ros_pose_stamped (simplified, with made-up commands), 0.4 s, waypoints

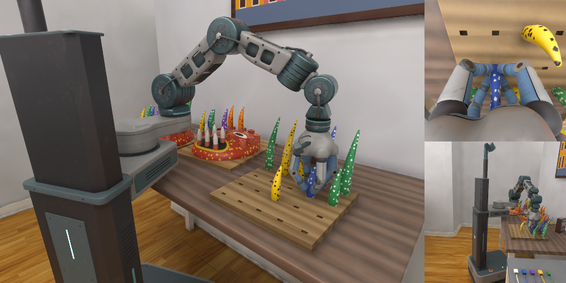R 117 -532 857, 0 0 -100, 94 34 0, 20, tips 0 -19 157, 19 0 158, 0 19 157, -19 0 158. Base. Camera -567 -506 1203, 88 34 -32, 35 -94 -3
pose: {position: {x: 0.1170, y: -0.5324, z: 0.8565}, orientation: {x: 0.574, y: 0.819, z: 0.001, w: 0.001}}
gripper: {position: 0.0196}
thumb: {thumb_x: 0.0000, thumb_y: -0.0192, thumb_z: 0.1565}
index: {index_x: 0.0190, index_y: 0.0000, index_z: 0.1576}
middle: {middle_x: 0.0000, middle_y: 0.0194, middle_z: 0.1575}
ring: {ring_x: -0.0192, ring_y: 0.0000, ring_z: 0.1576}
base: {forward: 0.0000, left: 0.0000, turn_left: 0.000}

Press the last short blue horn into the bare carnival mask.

pose: {position: {x: 0.1194, y: -0.5285, z: 0.8766}, orientation: {x: 0.574, y: 0.819, z: 0.002, w: 0.001}}
gripper: {position: 0.0038}
thumb: {thumb_x: 0.0000, thumb_y: 0.0014, thumb_z: 0.1447}
index: {index_x: -0.0146, index_y: 0.0000, index_z: 0.1347}
middle: {middle_x: 0.0000, middle_y: -0.0134, middle_z: 0.1356}
ring: {ring_x: 0.0148, ring_y: 0.0000, ring_z: 0.1351}
